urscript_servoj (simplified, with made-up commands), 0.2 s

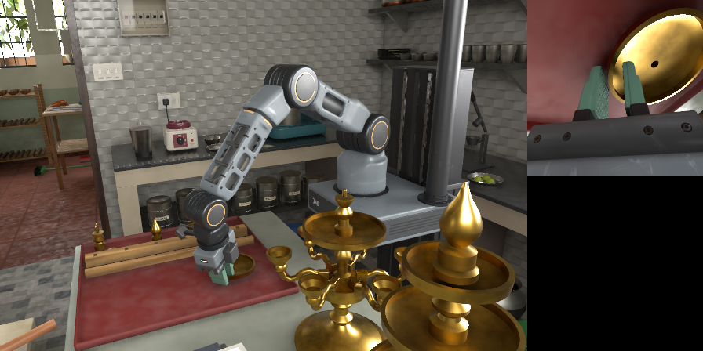R joints -18 55 84 -8 55 69, 523 132 23, -19 -18 -97, -69 -68 26, 20. Torso joints 569. Base. Camera 727 946 528, -34 -89 -31, -93 37 -3
servoj([-0.3195, 0.9541, 1.4683, -0.1329, 0.9586, 1.2061])
rq_move(201)
set_torso([0.569])
set_base([0.000, 0.000, 0.0000])

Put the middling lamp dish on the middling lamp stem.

servoj([-0.3216, 0.9553, 1.4672, -0.1375, 0.9602, 1.2113])
set_base([0.000, 0.000, 0.0001])
